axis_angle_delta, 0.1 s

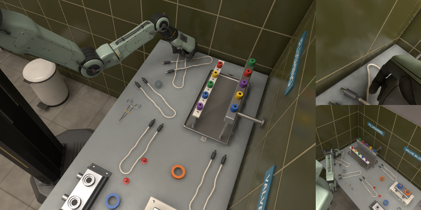R 718 298 893, 3 16 -99, 98 -19 0, 16, tips 22 31 128, 23 81 130, 8 52 90, -13 48 79. Base. Camera 521 -584 1770, 4 55 -83, 100 -7 0

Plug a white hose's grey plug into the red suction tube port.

position: 0.4 -0.2 0.0; rotation: 0.72 -0.51 0.48 0.9; gripper: 1.7; thumb: 0.0 0.0 0.0; index: 0.0 0.0 0.0; middle: -0.1 0.0 0.0; ring: 0.0 -0.1 0.1
base: 0.0 0.0 0.0
